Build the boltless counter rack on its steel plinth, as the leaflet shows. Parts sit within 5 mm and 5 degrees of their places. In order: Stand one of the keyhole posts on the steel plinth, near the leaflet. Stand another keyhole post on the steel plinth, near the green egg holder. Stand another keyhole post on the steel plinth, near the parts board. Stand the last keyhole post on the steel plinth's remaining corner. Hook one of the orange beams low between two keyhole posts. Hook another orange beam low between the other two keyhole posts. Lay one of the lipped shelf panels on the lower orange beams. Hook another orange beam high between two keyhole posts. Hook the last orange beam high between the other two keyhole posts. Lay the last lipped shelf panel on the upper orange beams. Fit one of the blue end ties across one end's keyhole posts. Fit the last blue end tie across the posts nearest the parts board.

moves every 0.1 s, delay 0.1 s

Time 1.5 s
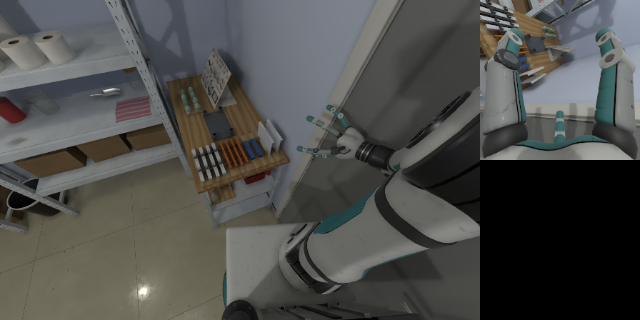C556 R567620364441529575572479566158t500410647i585472647m553573647r447573647l415472647e550529272

hold
Ri502499499l498499499
Ri510497495l490497495
Ri519494489l481494489
Ri518494489l482494489
Ri516495489l484495489
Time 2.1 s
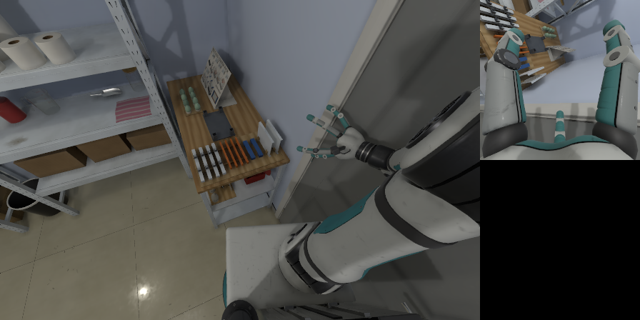C556 R567620364441529575572479566158t500410647i598468640m553573647r447573647l402468640e550529272

Ri512496491l488496491
hold
hold
R500501500499500500500
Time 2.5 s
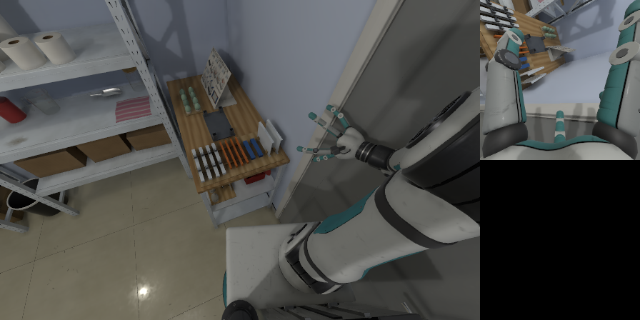C556 R567620364441529575572479566158t500410647i612463629m553573647r447573647l388463629e550529272

R497511501492501497500t500504500m498497500r502497500
R494523503483503494500t500507500m496494500r504494500
R494533504476507490500t500510500m494492500r506492500
R495541503471510487500t500510500m494492500r506492500
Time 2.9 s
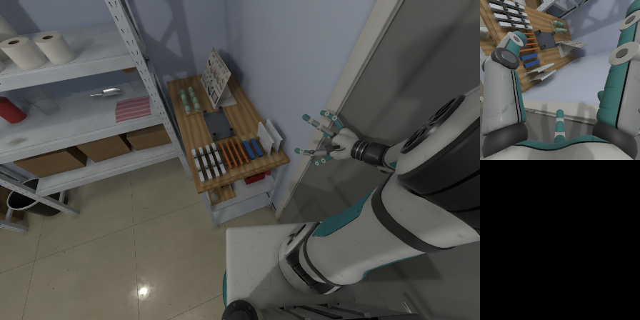C556 R566628365445545570573486566153t500416647i613463629m550568647r450568647l387463629e548529271

R496546501471511483500t500509500m494492500r506492500
R497548500474511481500t500507500m494491500r506491500
R494550499478509480500t500505500m494491500r506491500
R491552498481505480500t500505500m494491500r506491500
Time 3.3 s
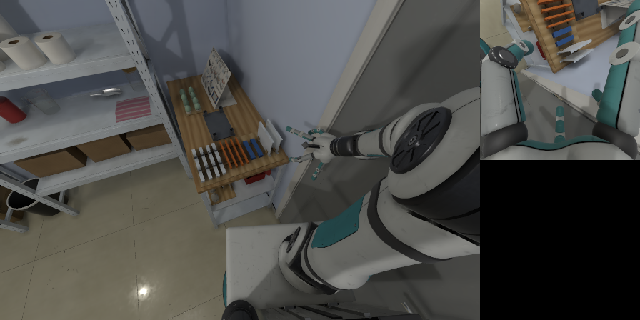C556 R564649365470580552580492559128t500427647i613463629m542558647r458558647l387463629e545529269

R489552496482499482500t500506500m494491500r507491500
R488552495483495486500t500507500m493491500r507491500
R488553492482491488500t500508500m493491500r507491500
R487555489481488490500t500508500m493491500r507491500
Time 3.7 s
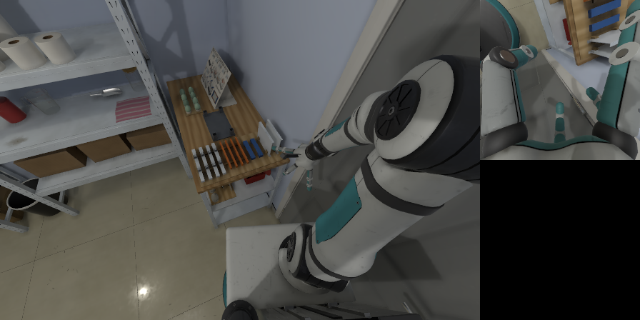C556 R560672363491596528576489564106t500434647i613463629m534547647r466547647l387463629e548530283

R487554487481488490500t500508500m493491500r507491500
R487552487482488490500t500508500m493491500r507491500
R489542489486489491500t500509500m493490500r507490500
R492531492491491493500t500510500m493490500r507490500
